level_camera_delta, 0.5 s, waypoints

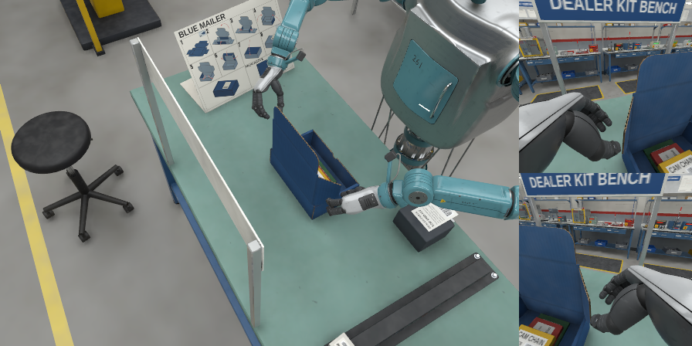R 45 951 873, 27 79 -56, -91 1 -42, 30, tips 15 24 125, 21 69 125, 4 70 125. L 213 952 563, -32 79 53, 84 -2 54, 30, tips 15 -24 125, 21 -69 126, 4 -69 126. Base. Camera 1135, 0 83 56, 100 0 0

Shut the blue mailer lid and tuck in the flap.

R471501482488481495499t500500500i500500499 L469501485511519508499t500500500i500499500
